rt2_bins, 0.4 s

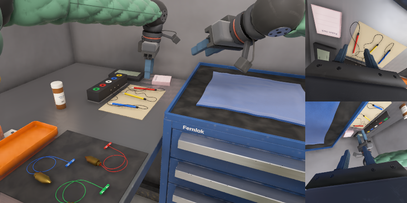R 711 -132 205, 81 23 -54, -17 97 16, 40. L 926 -42 75, 3 7 -100, -89 45 0, 50. Camera 201 174 347, 84 -27 -46, -30 -96 2

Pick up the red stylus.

0 128 128 128 128 128 128 163 131 134 122 130 128 128 214
